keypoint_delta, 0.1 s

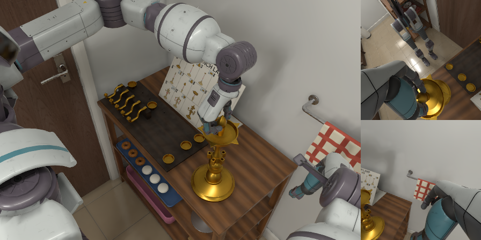R 313 672 408, -23 93 27, 74 -1 67, 43, tips 21 15 153, 22 101 155, 9 55 93. L 134 736 672, 38 89 24, 74 -46 49, 24, tips 22 -36 153, 34 -80 154, 9 -80 154. Base. Camera 1117, 0 74 67, 100 0 0

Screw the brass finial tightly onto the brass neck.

R500500500502500504496500498t501500500i500501500m500500500 L491500526511507432524494470t500491497i499505499m500504498
